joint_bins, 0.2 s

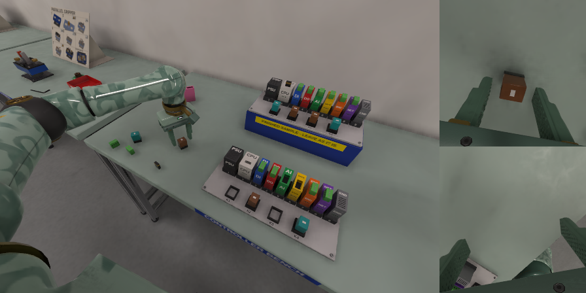R joints 124 73 -97 92 149 -136 115, 452 -469 251, 0 0 -100, -70 -71 0, 110. L joints 80 52 -75 90 114 -109 -53, 527 323 43, -1 0 -100, -82 57 1, 50. Torso joints 296. Base. Head 22 47. Camera 158 30 481, 64 26 -73, 37 -93 0

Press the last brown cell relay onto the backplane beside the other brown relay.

128 128 128 128 128 128 128 255 123 127 128 126 122 133 125 116 128 128 128 128 128 128
